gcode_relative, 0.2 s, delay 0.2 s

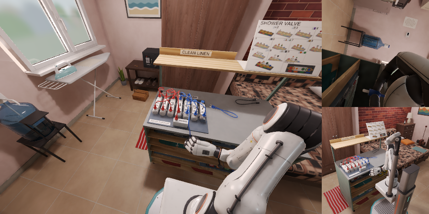R 481 66 807, 79 50 -37, -48 86 13, 0, tips 24 51 154, 26 79 156, 9 62 92, -14 58 82, -30 58 74. Base. Head 14 43. Camera 22 175 1541, 71 17 -69, 23 -97 0

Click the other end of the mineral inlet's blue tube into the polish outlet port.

G91 G1 X-19.5 Y-18.4 Z28.3 A-4.2 B-0.5 C2.2 S0.0
M100 (ring) 0.4 1.3 -1.1
M100 (little) -0.7 1.4 -1.2
